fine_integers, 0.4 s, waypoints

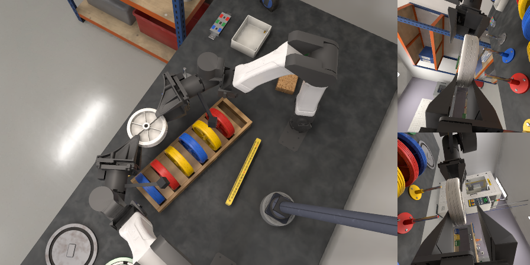R 412 -18 1004, 50 87 0, 1 -1 100, 52. L 434 66 988, 46 -89 -1, -7 -3 -100, 24. Camera 161 186 1779, 17 -27 -95, -85 -52 -1
41239,-1775,100401,5309,19282,19331,5167,43408,6585,98763,-5514,19726,-19938,2444

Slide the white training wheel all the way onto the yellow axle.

39985,-4496,100700,5344,19150,19311,5160,46021,11201,97002,-5863,19566,-19584,1444
